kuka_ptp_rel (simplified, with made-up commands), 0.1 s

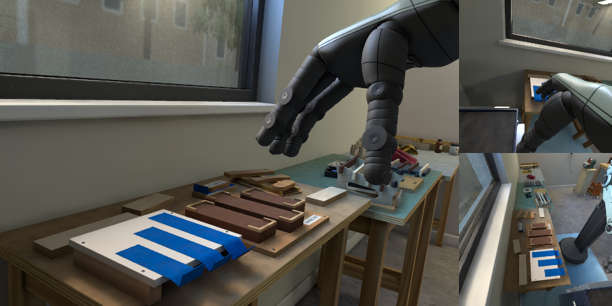R joints -74 52 85 -48 -114 81, 417 611 251, 23 33 -92, 86 -50 3, 115, tips 19 -13 148, 27 125 149, 5 126 150, -16 126 145. Torso joints 763. Base. Camera 327 972 304, 44 -88 -18, -88 -46 8

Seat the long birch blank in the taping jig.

PTP_REL {A1 0.28, A2 0.08, A3 -0.36, A4 0.33, A5 0.23, A6 0.11}
SET_base({forward 14.1, left 0.0, turn_left -0.32})
